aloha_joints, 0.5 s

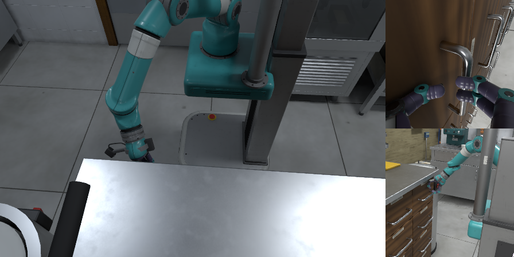R joints -60 57 78 -109 -43 -71, 236 537 807, -28 56 -78, 0 -81 -59, 12, tips 0 -13 107, 10 13 109, -10 14 109. Torso joints 499. Camera 72 873 1509, 7 -60 -80, -100 -9 -2
[-1.044, 0.995, 1.362, -1.904, -0.753, -1.243, 0.12, 0.000, -0.013, 0.107, 0.010, 0.013, 0.109, -0.010, 0.014, 0.109, 0.499]

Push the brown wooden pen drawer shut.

[-1.014, 0.890, 1.510, -1.893, -0.752, -1.292, 0.60, 0.000, -0.048, 0.112, 0.010, 0.035, 0.115, -0.010, 0.035, 0.115, 0.499]
